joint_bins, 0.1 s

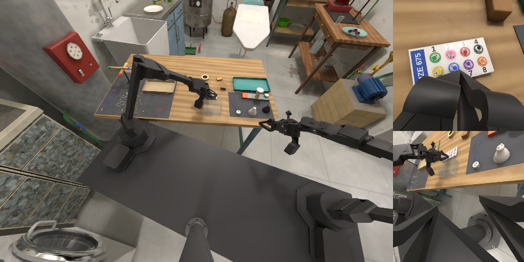R joints 46 -12 133 53 19 149, 301 -147 180, 31 69 -65, 60 -67 -43, 66. L joints 35 31 97 -33 27 -126, 526 205 24, 52 -6 -85, -13 -99 -1, 0. Camera -144 25 691, 48 19 -85, 37 -93 0

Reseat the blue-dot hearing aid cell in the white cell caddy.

128 128 128 128 128 128 255 127 128 128 129 127 127 0
